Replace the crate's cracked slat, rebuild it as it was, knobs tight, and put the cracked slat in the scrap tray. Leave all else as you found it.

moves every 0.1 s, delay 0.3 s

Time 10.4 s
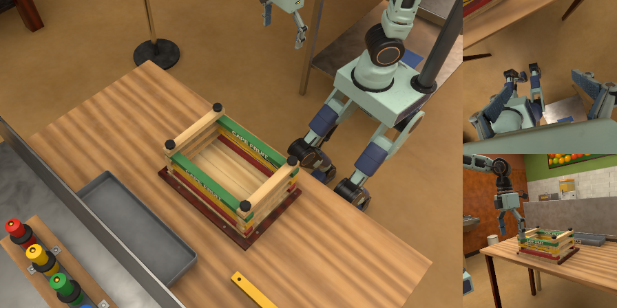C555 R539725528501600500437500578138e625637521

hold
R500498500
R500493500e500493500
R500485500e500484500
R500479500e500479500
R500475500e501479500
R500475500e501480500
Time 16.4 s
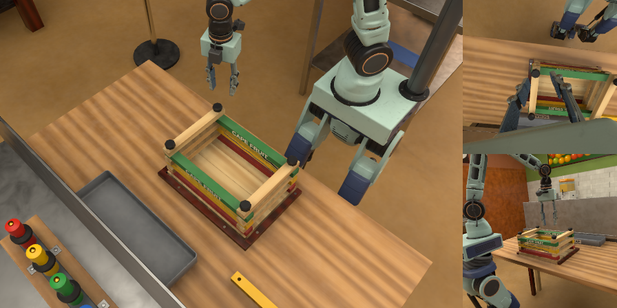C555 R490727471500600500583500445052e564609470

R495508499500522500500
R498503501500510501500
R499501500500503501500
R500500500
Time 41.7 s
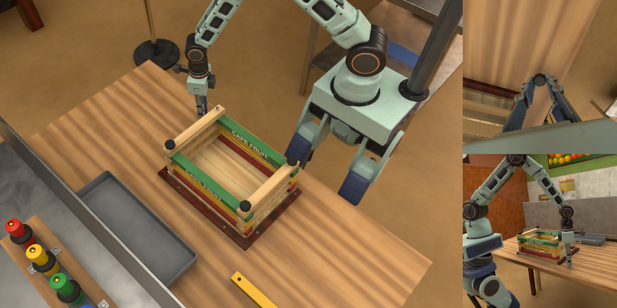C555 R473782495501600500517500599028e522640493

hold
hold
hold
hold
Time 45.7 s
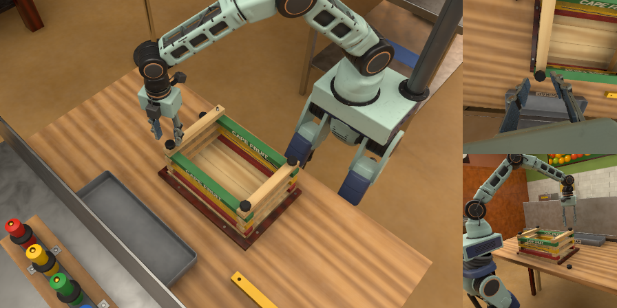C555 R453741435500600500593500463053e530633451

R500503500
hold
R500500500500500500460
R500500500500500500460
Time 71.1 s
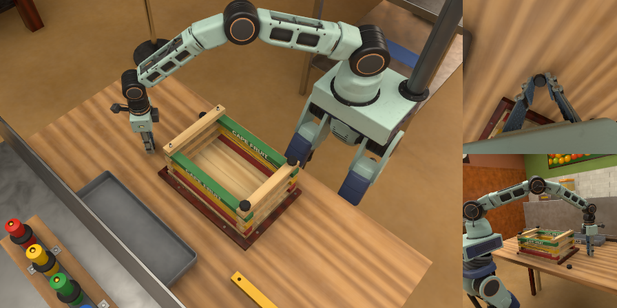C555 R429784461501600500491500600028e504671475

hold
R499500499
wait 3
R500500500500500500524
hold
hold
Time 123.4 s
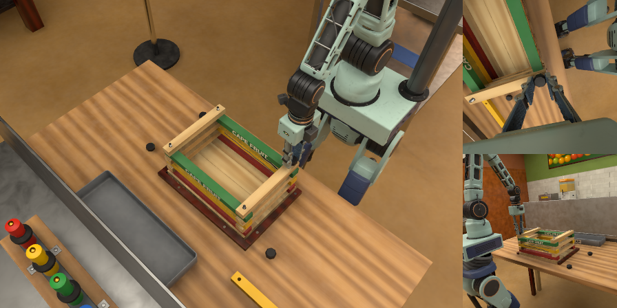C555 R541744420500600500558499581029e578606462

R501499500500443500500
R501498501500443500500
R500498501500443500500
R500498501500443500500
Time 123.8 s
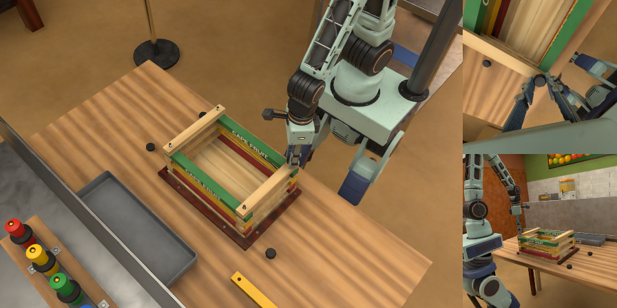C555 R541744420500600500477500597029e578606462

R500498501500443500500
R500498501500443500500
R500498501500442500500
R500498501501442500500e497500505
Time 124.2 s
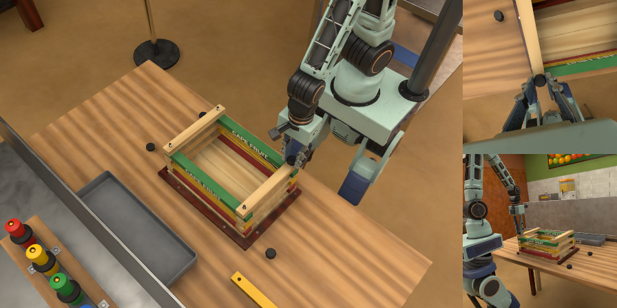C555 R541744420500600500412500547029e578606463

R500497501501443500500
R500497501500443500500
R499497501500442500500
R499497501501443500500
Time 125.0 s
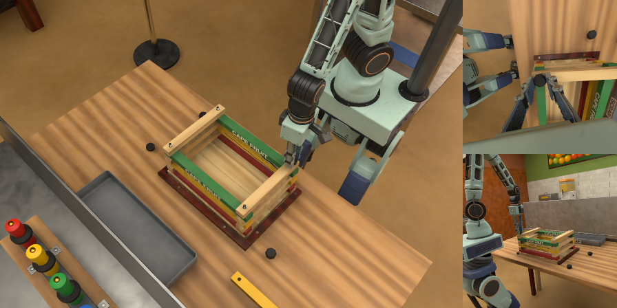C555 R542744420501600500466500406029e576607465

R500500500500467501500
R499500500500488500500
R499500500500498500500
hold
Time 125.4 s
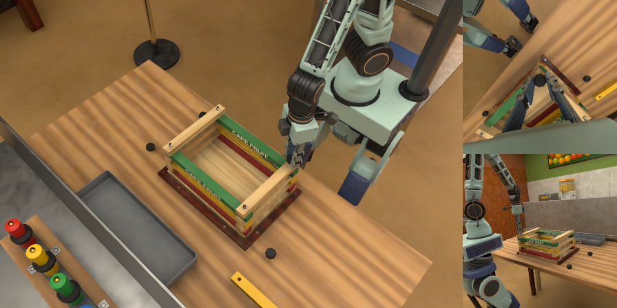C555 R542743420500600500535500406029e576606466

R500498500
R500489500500501500500
R501480499500505500500
R506478495500521500500
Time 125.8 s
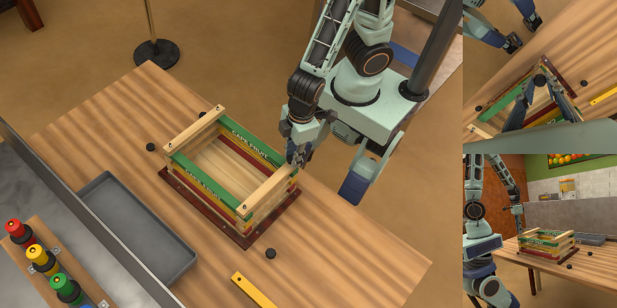C555 R542743420500600500537500407029e576606466

R511482490500538500500
R514492487500548500500
R514503486500550500500
R514511486499551500500
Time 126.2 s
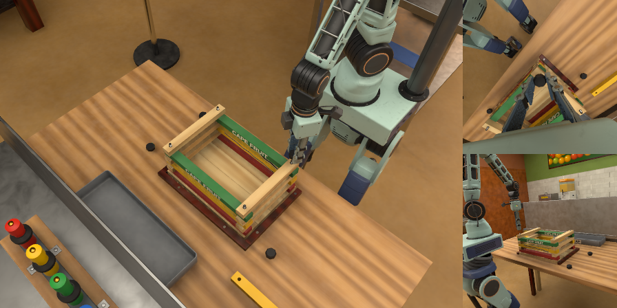C555 R544735418500600500507500400029e585605468

R514516486499552500500
R514520487499552500500
R514525486499553499500
R514530487499551499500
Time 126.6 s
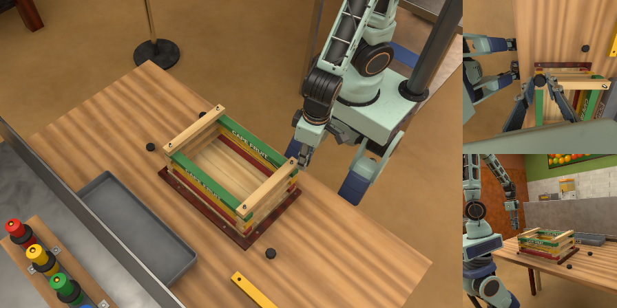C555 R550738412500600500437500422029e582606465

R514534487500550500500
R513542487500548500500
R512550487499545500500
R509553491499533500500
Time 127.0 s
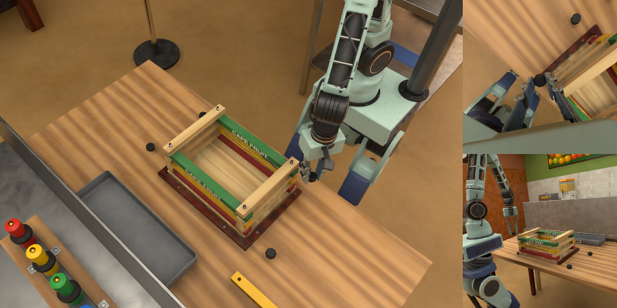C555 R556751406500600501401500487029e571609455

R506552494499521501500
R503541497499510501500
R501530500
R500518501
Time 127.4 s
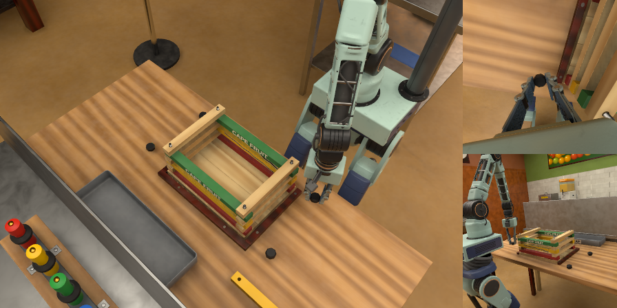C555 R560773402500600501407500536029e564620432

R500512500500500500500
R500506500
hold
hold
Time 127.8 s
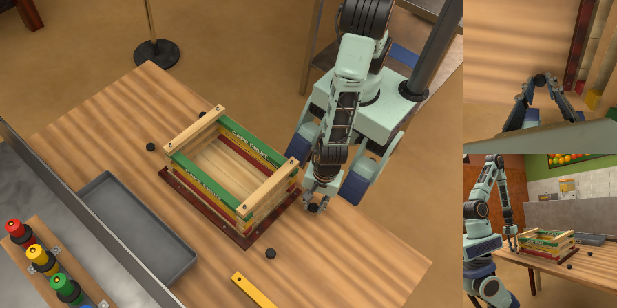C555 R560783402500600500408500539029e564627422

R500500500500500500523
hold
hold
hold
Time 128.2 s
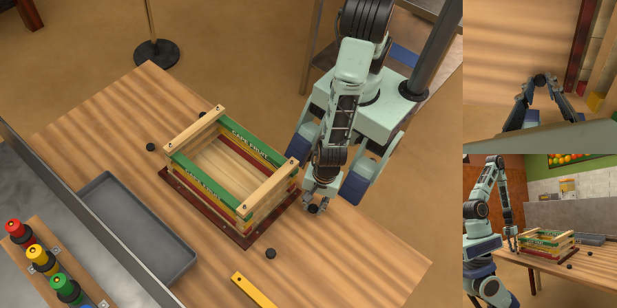C555 R560783402500600500408500539029e564627422

hold
hold
R500499500
R500490500
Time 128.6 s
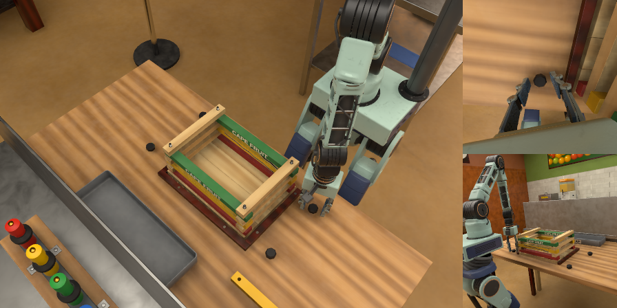C555 R560783402500600500408500539052e564627422

R499478500
R499463500
R497451501500501500500
R493444501500502500500
R488443501501504500500
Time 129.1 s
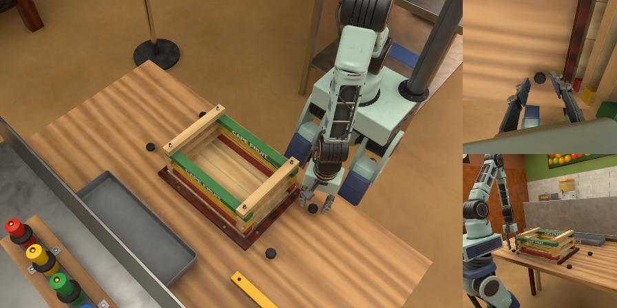C555 R560774402500600500408500539052e565621431

R481446500501506499500
R473449499500508499500
R461459499500511499500
R451469499501514500500
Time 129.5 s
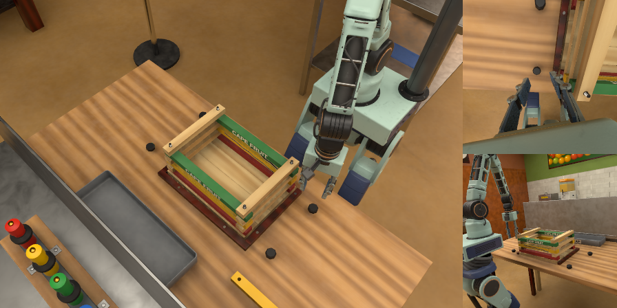C555 R555750402499600500410499544052e572610452

R447484499501515500500
R450496499500515500500
R462503500500511500500
R476504500500507500500
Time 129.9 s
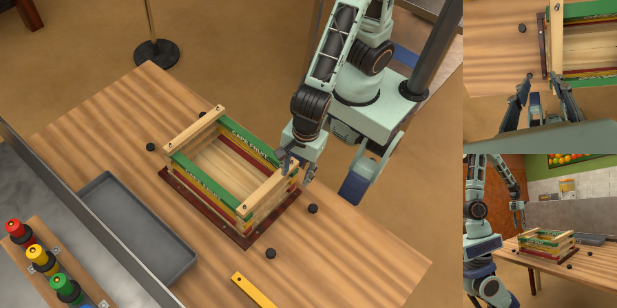C555 R536737402500600500420500560052e572609457

R489503500
R497501499500501501500
hold
hold
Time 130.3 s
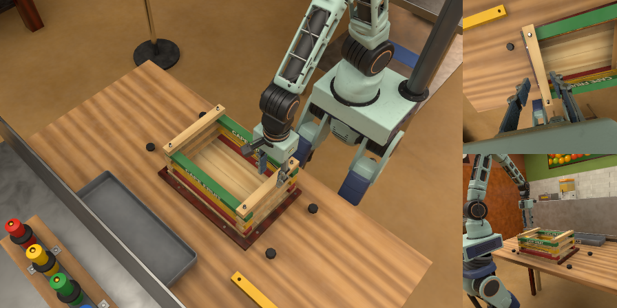C555 R524738402501600500428501569052e565611454

R500508500
R500516500
R500522500
R500523500
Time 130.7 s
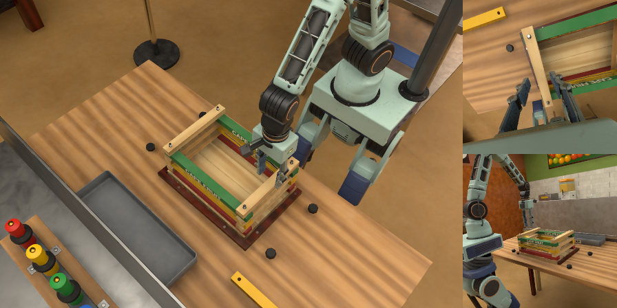C555 R524739402500600500428500569052e565611454

R500521500
R500516500
R500508500
hold
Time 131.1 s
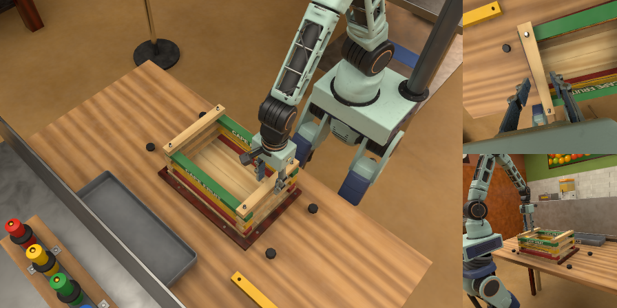C555 R524749402501600501428500569052e560614450

hold
R500500500500500500460
R500500500500500500460
R500500500500500500460
R500500500500500500460
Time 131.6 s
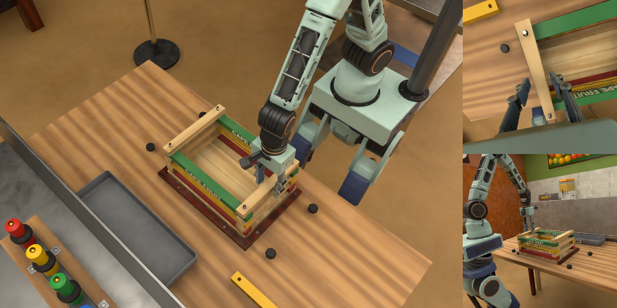C555 R524751402500600501428500569052e559615449

R500500500500500500471
hold
hold
hold
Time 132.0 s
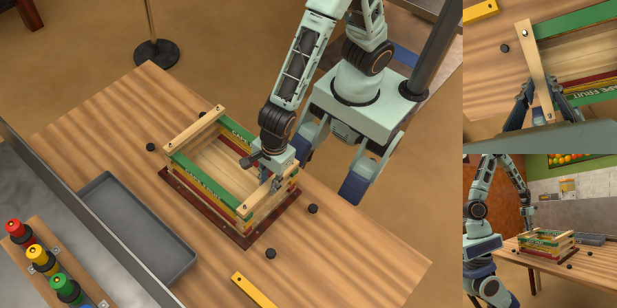C555 R524751402500600501428500569027e559615449

R500488500
R500476500
R500466500
R502465499
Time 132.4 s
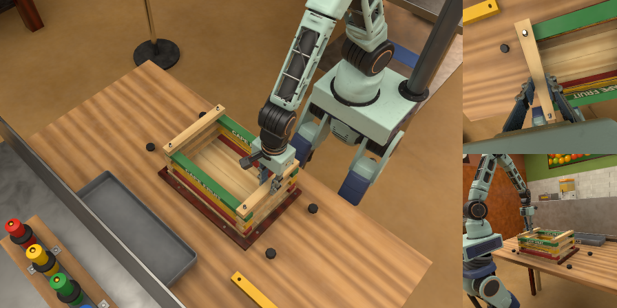C555 R524750402501600501428500569027e560614450

R508476493
R515493484
R523513474
R529529468500500500500
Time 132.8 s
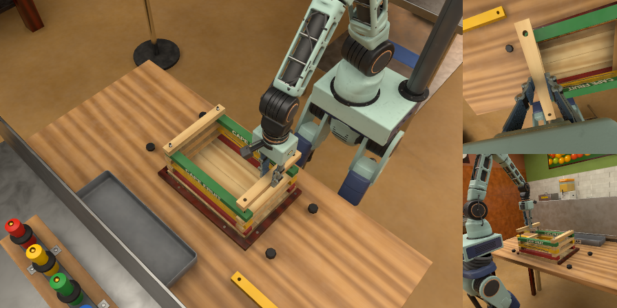C555 R525736401500600500428500569027e567610455

R531540466
R531544467
R529546469
R527548471
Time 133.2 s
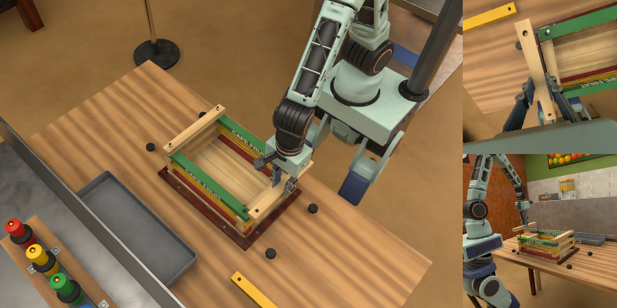C555 R535744390500600501428499569027e564615444

R523551475e492529458
R518550479
R511542488
R503531496
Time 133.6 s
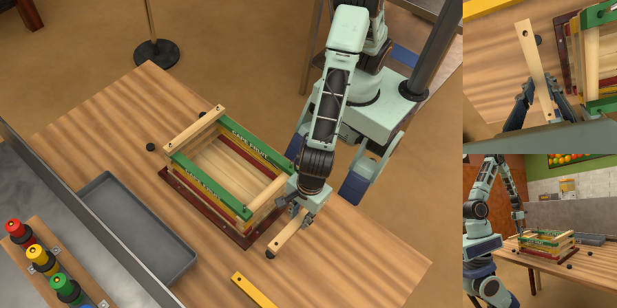C555 R548765377500600502428499569027e560626425

R500521500
R499514501
hold
R500501500
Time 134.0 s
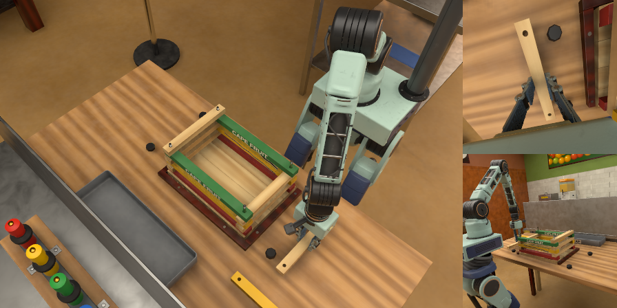C555 R551781373500600501428499569027e559635415

hold
hold
R500501500500500500525
hold
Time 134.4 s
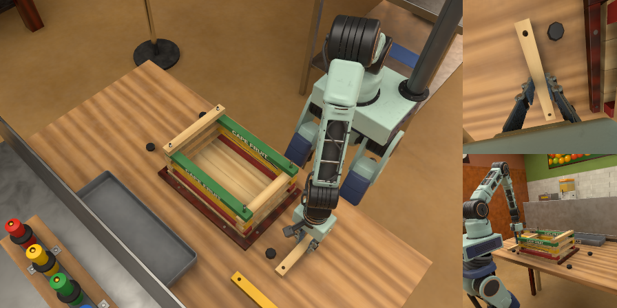C555 R551784373500600501428500569027e559636414

hold
hold
hold
hold
R500493500
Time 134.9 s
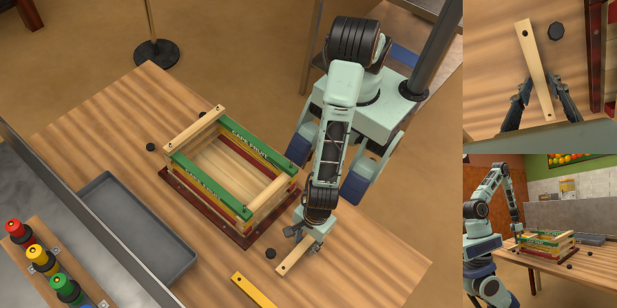C555 R551784373500600501428500569052e558637414

R500482500
R499467502
R496452504
R492444509
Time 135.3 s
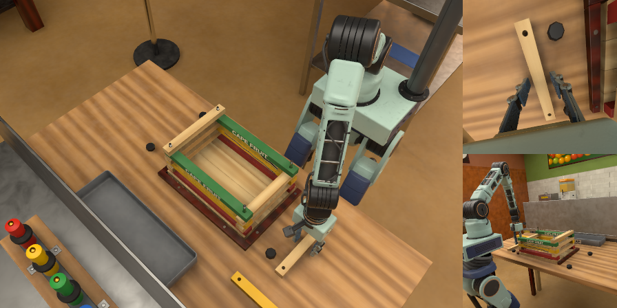C555 R551782372500600501428500569052e559634416

R485444515
R478449523
R471454529
R466461534
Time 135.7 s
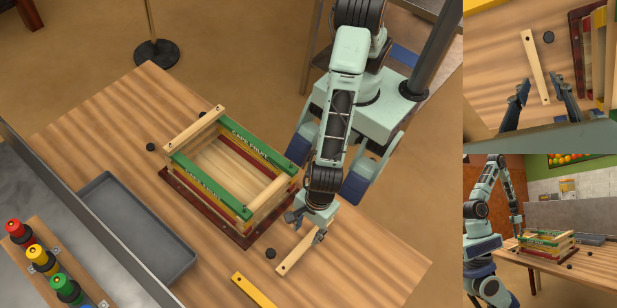C555 R549761375500600500428500569052e563621432

R461468538
R459475540
R457480541
R457485542
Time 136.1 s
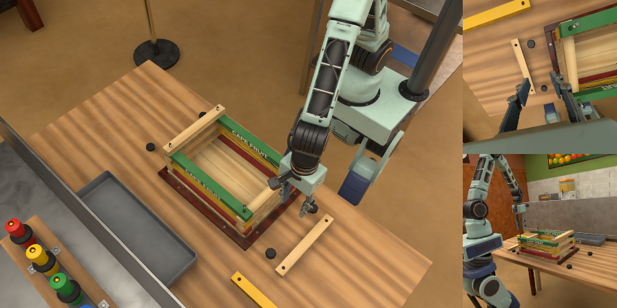C555 R536742388500600500428500569052e565612449

R456488543
R456492544
R455495544
R456498543
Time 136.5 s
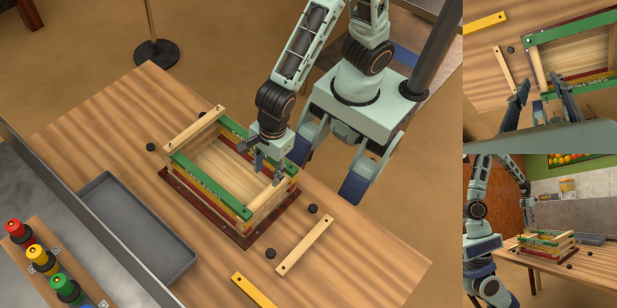C555 R518734406501600500428501569052e565610458

R455501543
R455503544
R455506545e475510513
R457508542e473511513
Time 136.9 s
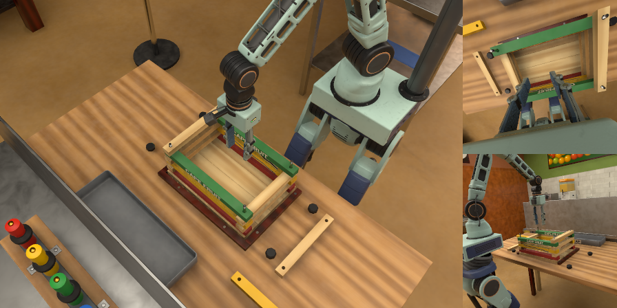C555 R499732425501600500428501569052e559612462

R458510541
R465510534
R475509524
R486505513
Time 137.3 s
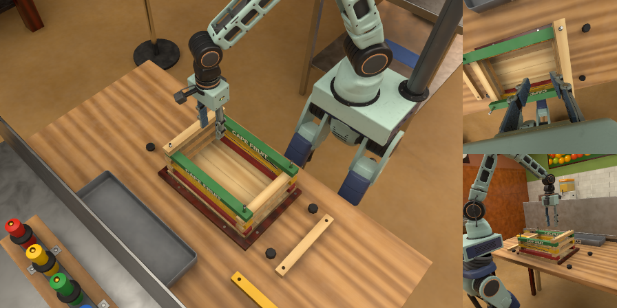C555 R480735444501600500428501569052e547617467

R494502505500500501500
hold
hold
hold
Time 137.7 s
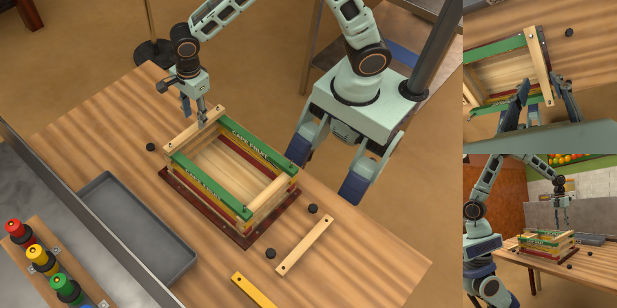C555 R470738453501600500428501569052e541620470

hold
R500507500
R500515500
R500522500
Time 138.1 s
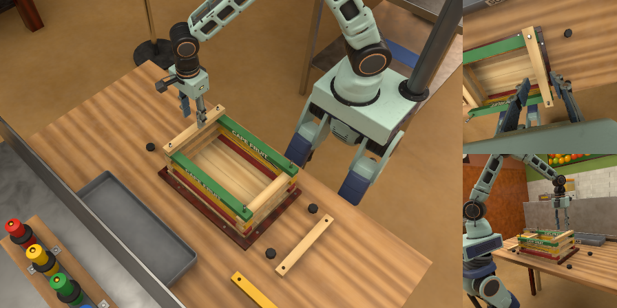C555 R470738453500600500428500569052e542620470

R500524500
R500521500
R500515500
R500508500
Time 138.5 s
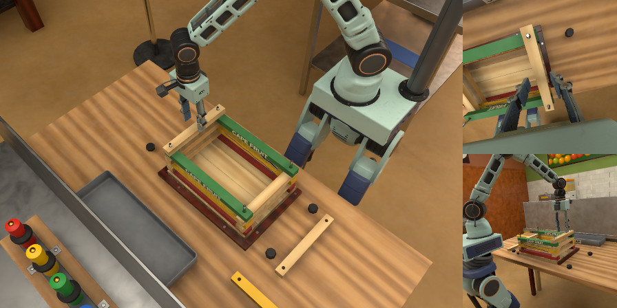C555 R470745453501600500428500569052e538622469

hold
hold
R500500500500500500460
R500500500500500500460
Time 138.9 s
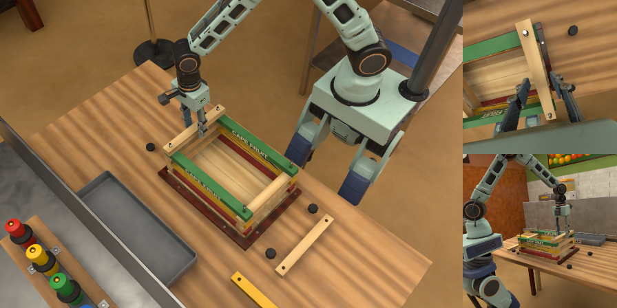C555 R470751453500600500428500569052e536624469

R500500500500500500460
R500500500500500500460
R500500500500500500469
hold
